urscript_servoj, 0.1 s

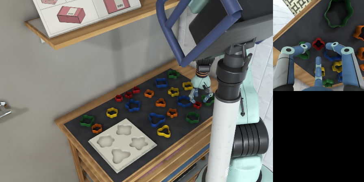R joints 36 32 109 5 35 -67, 378 -282 926, 0 0 -100, 89 45 0, 48, tips 0 -33 147, 27 16 146, -27 16 146. Torso joints 312. Base. Camera -254 628 1823, 62 -49 -62, -64 -77 -3
servoj([0.6314, 0.5660, 1.8994, 0.0888, 0.6118, -1.1656])
rq_move(169)
set_thumb([0.000, -0.033, 0.147])
set_index([0.027, 0.016, 0.146])
set_middle([-0.027, 0.016, 0.146])
set_torso([0.312])
set_base([0.000, 0.000, 0.0000])

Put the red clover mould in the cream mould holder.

servoj([0.6305, 0.5850, 1.9016, 0.0918, 0.5895, -1.1684])
set_thumb([0.000, -0.032, 0.146])
set_middle([-0.028, 0.016, 0.146])
